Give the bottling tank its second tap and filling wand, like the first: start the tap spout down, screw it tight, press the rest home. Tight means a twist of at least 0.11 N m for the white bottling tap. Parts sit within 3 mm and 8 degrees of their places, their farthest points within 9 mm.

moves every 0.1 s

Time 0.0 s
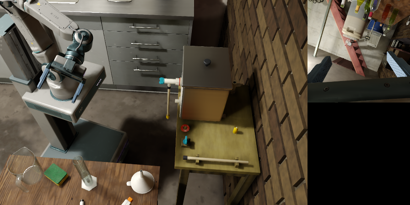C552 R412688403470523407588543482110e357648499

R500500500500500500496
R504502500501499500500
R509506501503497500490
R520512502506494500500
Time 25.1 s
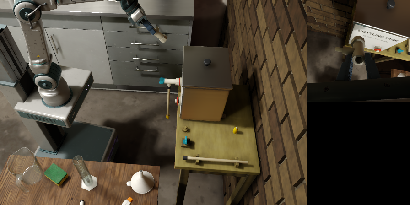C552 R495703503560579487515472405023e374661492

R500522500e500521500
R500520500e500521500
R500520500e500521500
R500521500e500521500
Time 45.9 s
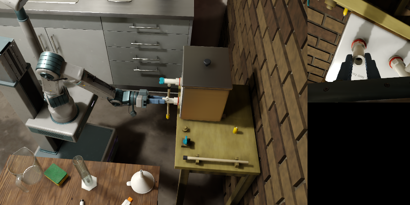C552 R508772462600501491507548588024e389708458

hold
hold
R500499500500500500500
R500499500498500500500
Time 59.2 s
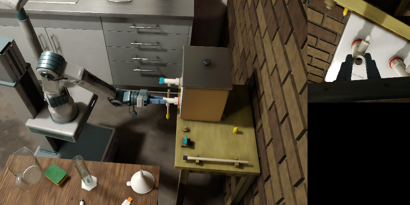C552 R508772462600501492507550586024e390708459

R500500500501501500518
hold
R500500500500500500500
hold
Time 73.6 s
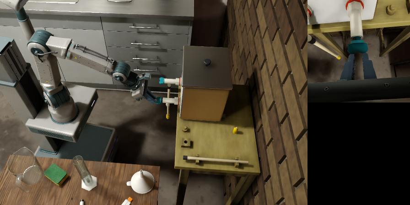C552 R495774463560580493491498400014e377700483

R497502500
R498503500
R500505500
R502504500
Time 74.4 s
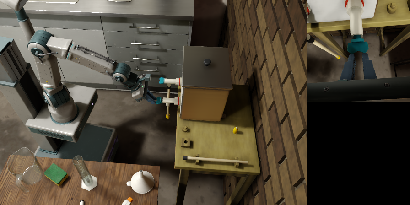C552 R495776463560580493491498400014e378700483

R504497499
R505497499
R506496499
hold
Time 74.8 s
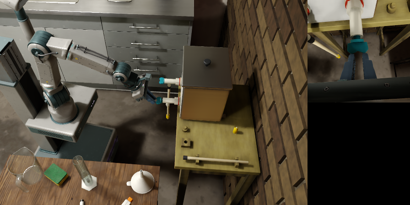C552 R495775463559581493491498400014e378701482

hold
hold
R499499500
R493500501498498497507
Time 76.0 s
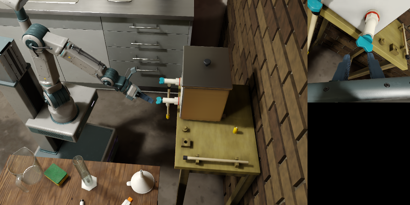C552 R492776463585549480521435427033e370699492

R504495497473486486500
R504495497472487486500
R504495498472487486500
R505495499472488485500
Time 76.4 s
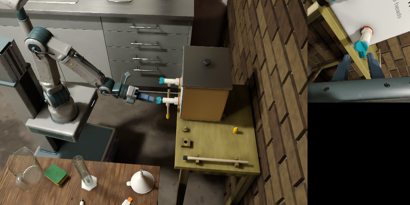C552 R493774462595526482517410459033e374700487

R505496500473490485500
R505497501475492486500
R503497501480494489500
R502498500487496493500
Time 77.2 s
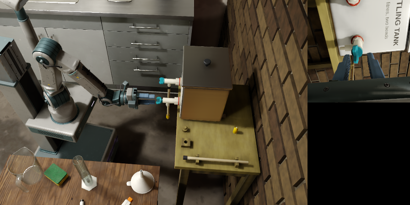C552 R495772463600498491498400500033e384703473

R504500499500500501500
R507500499500500501497
R510501499500500501500
R510501499500501501500
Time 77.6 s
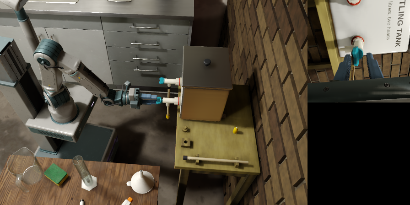C552 R499772462600499491499400500030e386703472

R510500500500501502500
R508500500
R505500500
hold
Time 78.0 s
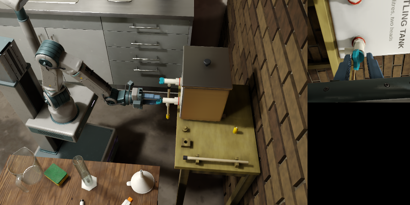C552 R501772463600501491501400500030e387704471

hold
R500499500501500500470
hold
R500500500500500500500
hold
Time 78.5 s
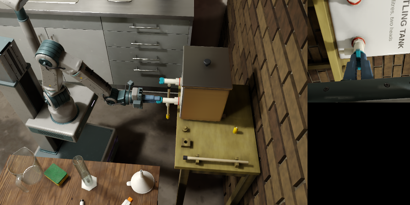C552 R502772463600501491501400499007e387704472

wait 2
R501500499
R503500499
R505500499
R506500499
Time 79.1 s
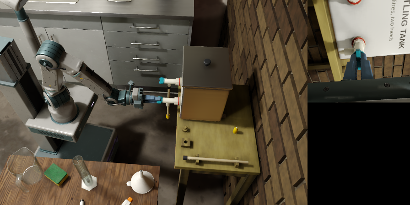C552 R502772462600501491501400499007e388704471

R508500499
R510500499
R512500499
R514500498
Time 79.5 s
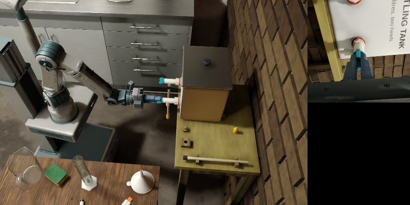C552 R502772462600501491501400499007e388704471

R516500498
R517500498
R503502500
R503501499
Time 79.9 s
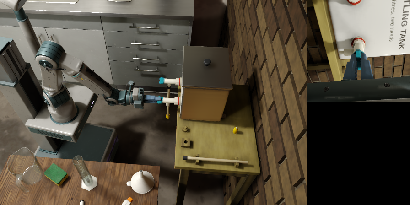C552 R502772462600501491500400499007e388704471

hold
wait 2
R504501500
hold
R502500500
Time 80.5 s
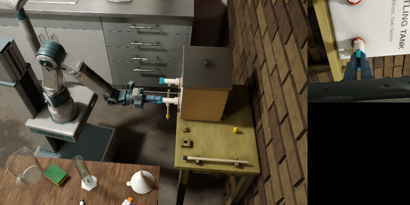C552 R502772462600501491501400499007e388704471

R499500500
hold
R498500500
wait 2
R500500500500500500500
hold
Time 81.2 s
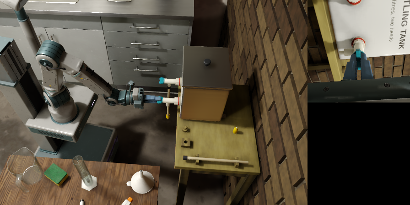C552 R502772462600501491501400499007e388704471

hold
hold
R499500500500500500527
hold
hold
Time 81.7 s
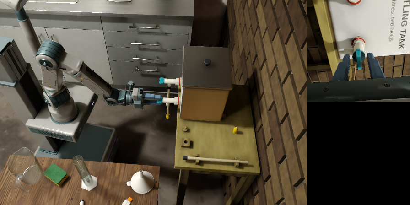C552 R502772462600501491501400499034e388704471

hold
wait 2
R492500501
R484500500499500500500
R477498493496499502500
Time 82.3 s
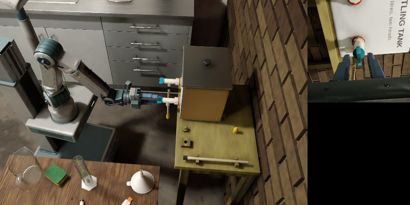C552 R499772463600501491501400500034e386703473

R477497482491498505500
R483494466484495508500
R493493453477493512500
R504494447473491514500
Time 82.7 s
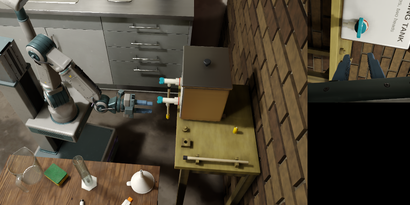C552 R492770447599513498513405528034e378701477

R513495451471490514500
R523497459471490513500
R529498467471489512500
R531499475474490511500
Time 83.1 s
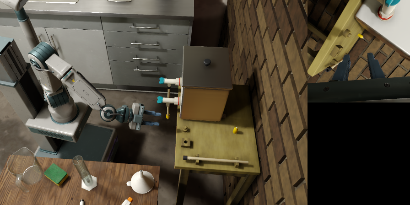C552 R503769430595531504521428566034e382703468

R527500479479491509500
R519499487486493506500
R512499492491496504500
R506499497
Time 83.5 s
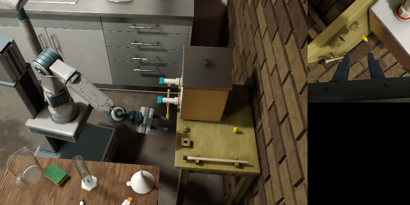C552 R510768425592540505520444581034e387706461

R502500500499499500500
hold
hold
hold
R500500500
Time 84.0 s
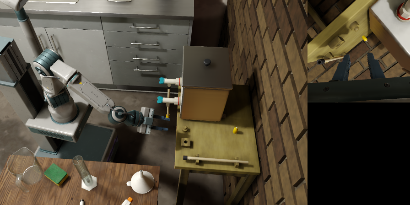C552 R510768425592540505519444581034e388707461

B504500500
B516500500
B533500500
B547500500
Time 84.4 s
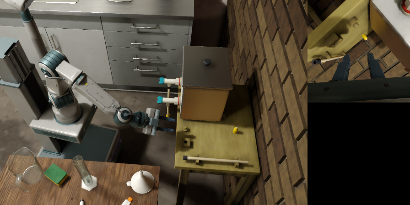C552 R516768423592539505519444581034e394707459

B553500500
B551500500
B542500500
B528500500
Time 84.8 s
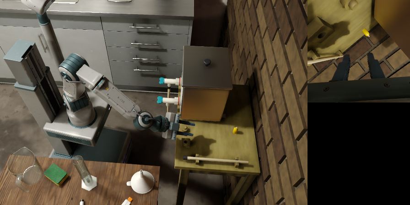C552 R539769417592540506519444581034e414707454

hold
hold
hold
hold
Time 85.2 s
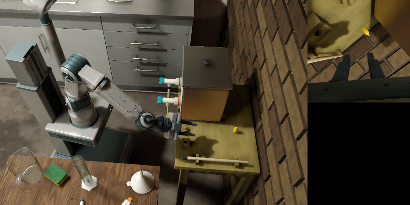C552 R540768417592540505519444581034e417707453

hold
hold
R503502496497500501500
R507504490492500502500
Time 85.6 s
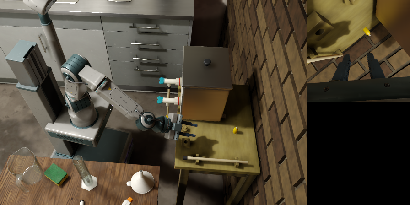C552 R541769416591541504520447582034e417707453

R512507481486499505500
R516508474481497509500
R519509467479495513500e530512496
R519508463478493517500e538515500
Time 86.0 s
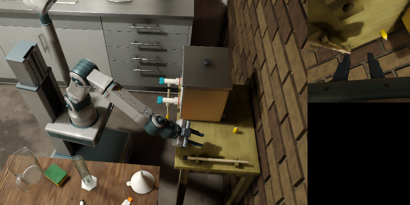C552 R547772406586551497521470593034e426711450

R517506465480491518500e540518499
R512504467484490518500
R507503475490492515500
R504501484494495511500
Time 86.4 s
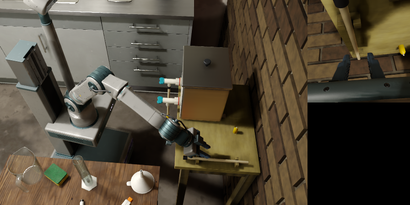C552 R553774392570571494510498599034e441719448

R501500492
R500500497499499502500
hold
hold
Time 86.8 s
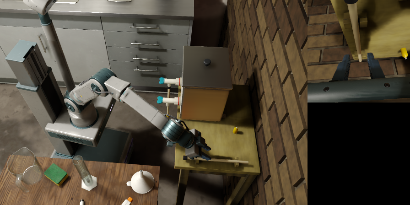C552 R553774390568573494509500600034e444721447

R503505500
R506511499500500499500
R512519499e512508500
R514522498e516512499
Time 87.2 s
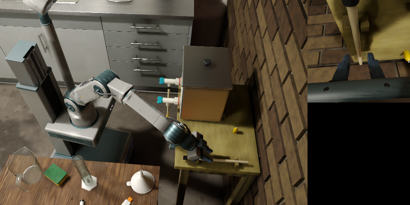C552 R556780390568573494509500600034e446723447

R516522499499500500500e514513497
R513518498
R510513499
R508510499
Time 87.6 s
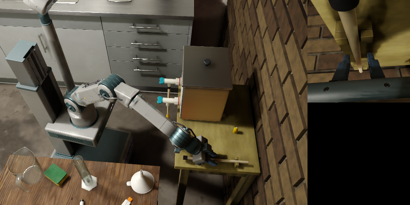C552 R562787390568573494509500600034e451728445

R505505499
hold
hold
R499499500500500500466
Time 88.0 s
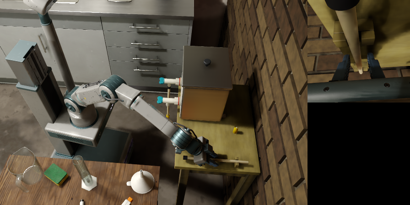C552 R562788390568573494509501600034e453729445

hold
R500500500
hold
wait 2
R500493500
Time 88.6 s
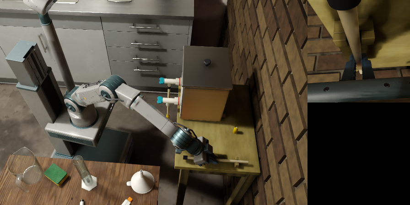C552 R562788390568573494509501600010e453729445

R499485500
R497476502501501500500
R494473505503502499500
R481474515507506498500
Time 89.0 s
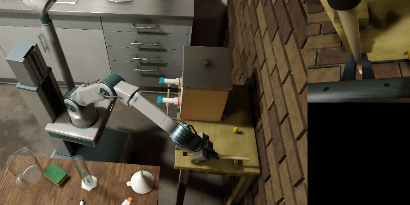C552 R562781390568573494510499600010e451727447

R466477525512510497500
R455478533516513497500
R451481536518514497500
R450481538519515497500
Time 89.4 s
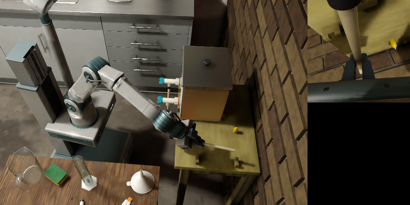C552 R544770403571570496527477593010e434711458

R449481538520515497500
R447485538522515498500
R445490536523515498500
R444498535525516499500
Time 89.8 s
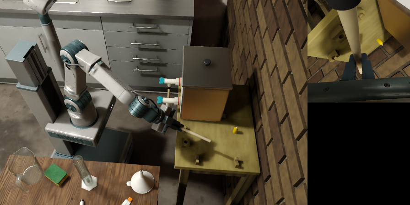C552 R524764417574568500543453577010e411702471

R444506532527518501500
R444516528529518503500
R446525523530518504500
R449535518530518505500
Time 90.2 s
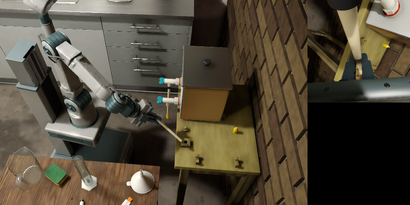C552 R498769431574567509561428534010e393699480

R453542514530518507500
R459546513530518508500
R467547513529519508500
R479546514527520509500
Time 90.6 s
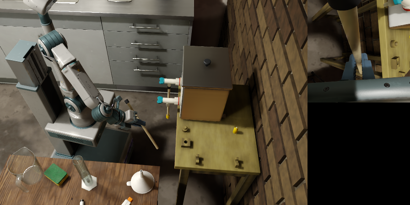C552 R480788437571568518571431484010e390699481

R491544517527520509500
R506542520526521508500
R518539522525523508500
R531536525523524508500
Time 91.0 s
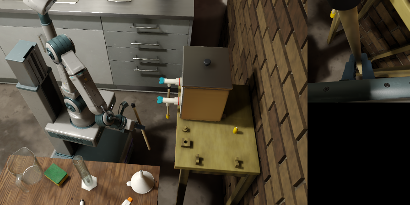C552 R480804444569569523567452444010e401700475

R542533526522523507500
R549530527521522505500
R550527526519522504500
R545522523516519503500
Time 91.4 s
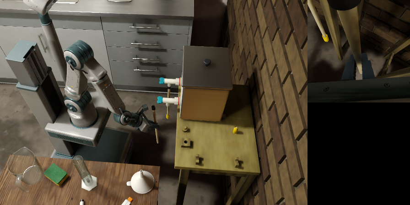C552 R498818455569569522546481413010e420704469

R537517519513515503500
R526511513509510502500
R517506508505506500500
R508502503503503499500
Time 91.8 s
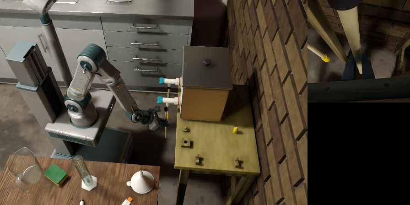C552 R512825462570569519527499404010e431708469

R503500501501501500500
hold
hold
hold
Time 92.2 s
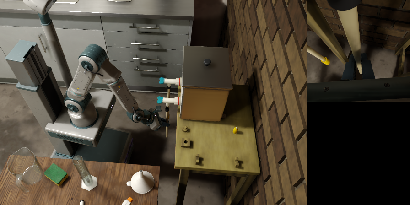C552 R513825463570568519526500403010e432708469

R500498500
R500495500
R500494501501500501500
R500494501
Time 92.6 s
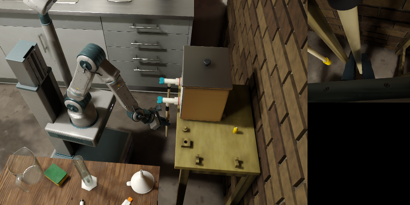C552 R513823463570569520526501403010e430707469

R500495500
R500495500
R500494500
R500494500
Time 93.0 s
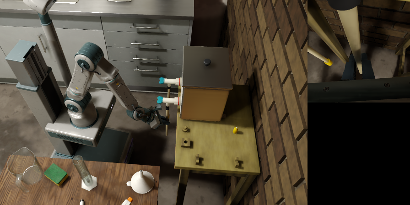C552 R513821463570569520526501403010e428706470

R500494500
R500495500
R500495500
R500494500
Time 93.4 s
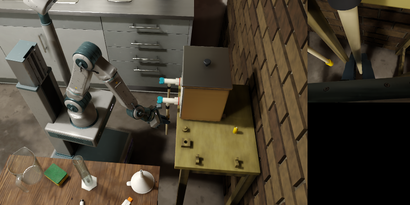C552 R513819463570569520526502403010e426706470

R500494500
R500494500
R500495500
R500495500
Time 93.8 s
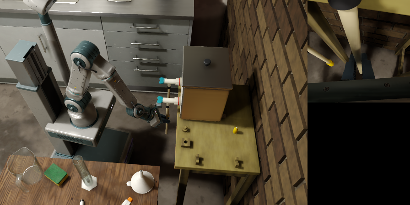C552 R513817463570569520526501403010e424705471

R501495500
R500500500
hold
hold
hold
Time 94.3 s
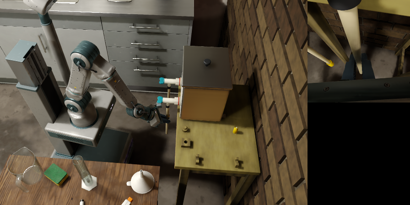C552 R513817463570569520526501403010e424705471

hold
hold
R500501501
R500502501
hold
hold
hold
R500500500
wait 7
R500500500500500500519
hold
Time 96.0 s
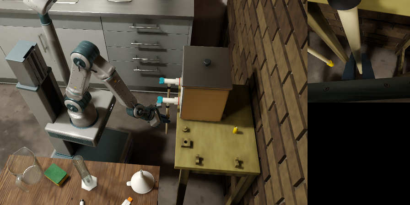C552 R513817463570569520526502403016e424705471

hold
hold
hold
hold
R493501501
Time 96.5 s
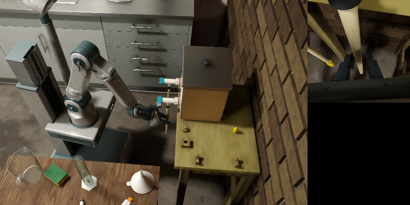C552 R512817463570569520526502403029e424705471

R485501501499499500500
R480494495494495497500
R481486487487491495503
R487477478480487492500
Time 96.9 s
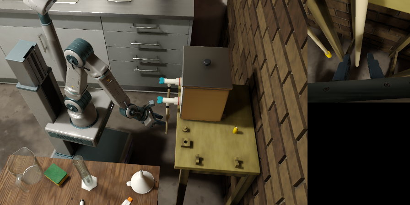C552 R505813459572568517534488407032e417703472

R495471473475484491503
R498469469473482491500
R499468469472482491500
R501469470472483491500
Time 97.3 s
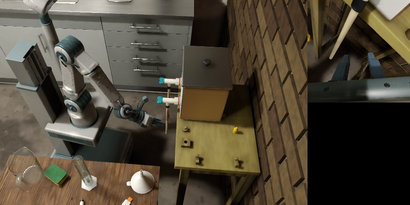C552 R504800447577563511552449432035e408701474

R504470471471483492503
R508471473471482493500
R512472475472482494500
R516473478472482494500
